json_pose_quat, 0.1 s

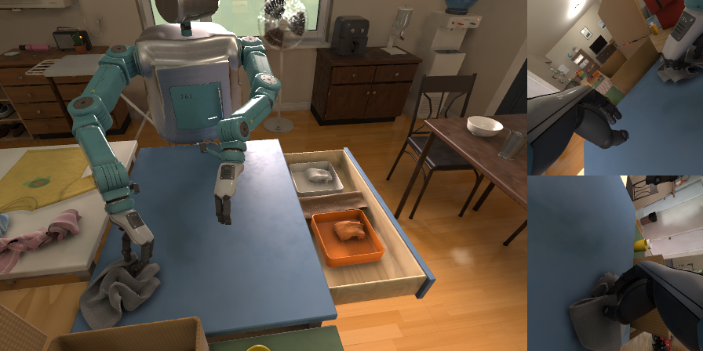R 742 -263 162, 22 -39 -89, 72 68 -12, 18, tips 15 29 124, 21 63 125, 4 61 125. L 734 -14 244, 17 -6 -98, -93 33 -18, 23, tips 15 -28 124, 21 -66 125, 4 -66 125. Base. Camera 1242 -78 785, -74 24 -63, 31 95 1
{"right": {"position": [0.742, -0.263, 0.162], "rotation": [0.182, 0.372, 0.899, -0.144], "gripper": 0.018, "thumb": [0.015, 0.029, 0.124], "index": [0.021, 0.063, 0.125], "middle": [0.004, 0.061, 0.125]}, "left": {"position": [0.734, -0.014, 0.244], "rotation": [0.051, -0.575, 0.814, -0.072], "gripper": 0.023, "thumb": [0.015, -0.028, 0.124], "index": [0.021, -0.066, 0.125], "middle": [0.004, -0.066, 0.125]}, "base": [0.000, 0.000, 0.000]}

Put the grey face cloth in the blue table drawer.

{"right": {"gripper": 0.012, "thumb": [0.015, 0.032, 0.124], "index": [0.021, 0.059, 0.125], "middle": [0.004, 0.056, 0.125]}, "left": {"thumb": [0.015, -0.028, 0.125], "index": [0.021, -0.065, 0.125]}}
